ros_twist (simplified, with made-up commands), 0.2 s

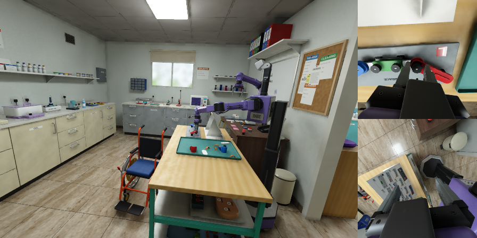R 361 -200 461, 0 0 -100, -94 -35 0, 94. L 596 284 66, 1 -1 -100, -34 94 -1, 37. Base. Camera -232 1651 523, 61 -76 -22, -78 -63 5

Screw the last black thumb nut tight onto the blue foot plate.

right_twist: {linear: {x: 0.000, y: 0.000, z: 0.000}, angular: {x: 0.00, y: 0.00, z: 0.00}}
right_gripper: {position: 0.094}
left_twist: {linear: {x: -0.004, y: 0.004, z: 0.018}, angular: {x: 0.00, y: 0.00, z: 0.00}}
left_gripper: {position: 0.037}
cmd_vel: {linear: {x: 0.000, y: 0.000}, angular: {z: 0.00}}
